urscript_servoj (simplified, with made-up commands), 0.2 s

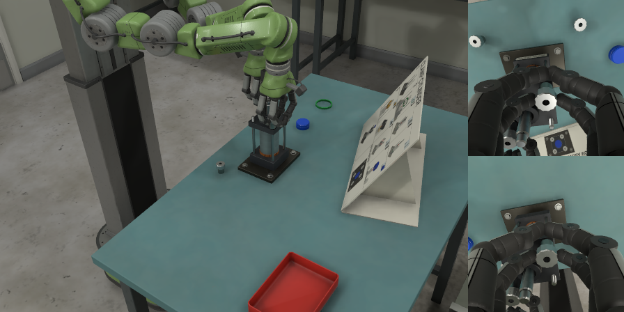R joints -17 28 50 25 133 129 -111, 618 -39 187, 0 0 -100, -16 -99 0, 0, tips 18 -6 143, 18 4 141, -18 19 146, -18 -17 146. L joints -21 5 54 58 108 161 29, 520 30 187, 0 1 -100, 17 99 1, 0, tips 19 7 142, 18 -4 141, -18 -18 146, -18 19 146. Torso joints 827. Base. Camera 1219 -993 935, -49 62 -61, 81 59 -5
right: servoj([-0.2908, 0.4929, 0.8760, 0.4324, 2.3242, 2.2578, -1.9296])
right: rq_move(255)
right: set_thumb([0.018, -0.006, 0.143])
right: set_index([0.018, 0.004, 0.141])
right: set_middle([-0.018, 0.019, 0.146])
right: set_ring([-0.018, -0.017, 0.146])
left: servoj([-0.3709, 0.0950, 0.9465, 1.0093, 1.8785, 2.8156, 0.5137])
left: rq_move(255)
left: set_thumb([0.019, 0.007, 0.142])
left: set_index([0.018, -0.004, 0.141])
left: set_middle([-0.018, -0.018, 0.146])
left: set_ring([-0.018, 0.019, 0.146])
set_torso([0.827])
set_base([0.000, 0.000, 0.0000])

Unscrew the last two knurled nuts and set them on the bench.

right: servoj([-0.2971, 0.4974, 0.9046, 0.3827, 2.3425, 2.2304, -2.1759])
right: set_thumb([0.018, -0.005, 0.142])
right: set_index([0.018, 0.001, 0.140])
right: set_middle([-0.018, 0.001, 0.140])
right: set_ring([-0.018, 0.001, 0.139])
left: servoj([-0.3779, 0.1249, 0.8827, 1.0604, 1.8246, 2.8833, 0.7319])
left: set_thumb([0.019, 0.006, 0.142])
left: set_index([0.018, -0.002, 0.141])
left: set_middle([-0.018, -0.001, 0.140])
left: set_ring([-0.018, 0.001, 0.139])
set_base([0.000, 0.000, -0.0001])
